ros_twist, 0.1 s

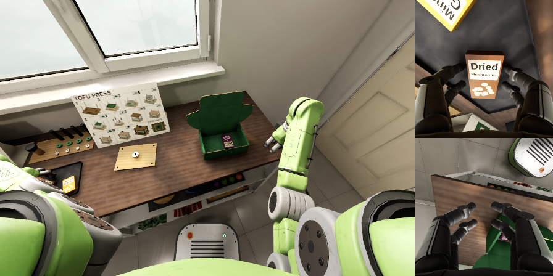R 478 -319 140, 9 2 -100, -52 85 -3, 27, tips 18 -21 147, 18 21 147, -18 21 146, -18 -21 147. L 329 801 22, 5 20 -98, -97 23 -1, 72, tips 19 44 146, 18 -43 146, -18 -44 146, -18 44 147. Base. Head 0 54. Camera 105 1 723, 59 0 -81, 0 -100 0

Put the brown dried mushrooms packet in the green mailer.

right_twist: {linear: {x: 0.000, y: 0.000, z: 0.000}, angular: {x: 0.00, y: 0.00, z: 0.00}}
right_gripper: {position: 0.027}
right_thumb: {thumb_x: 0.000, thumb_y: 0.000, thumb_z: 0.000}
right_index: {index_x: 0.000, index_y: 0.000, index_z: 0.000}
right_middle: {middle_x: 0.000, middle_y: 0.000, middle_z: 0.000}
right_ring: {ring_x: 0.000, ring_y: 0.000, ring_z: 0.000}
left_twist: {linear: {x: 0.000, y: 0.000, z: 0.000}, angular: {x: 0.00, y: 0.00, z: 0.00}}
left_gripper: {position: 0.064}
left_thumb: {thumb_x: 0.000, thumb_y: -0.046, thumb_z: 0.000}
left_index: {index_x: 0.000, index_y: 0.050, index_z: -0.005}
left_middle: {middle_x: 0.000, middle_y: 0.047, middle_z: 0.000}
left_ring: {ring_x: 0.000, ring_y: -0.042, ring_z: 0.000}
cmd_vel: {linear: {x: 0.000, y: 0.000}, angular: {z: 0.00}}
head: {pan: 0.00, tilt: 0.00}
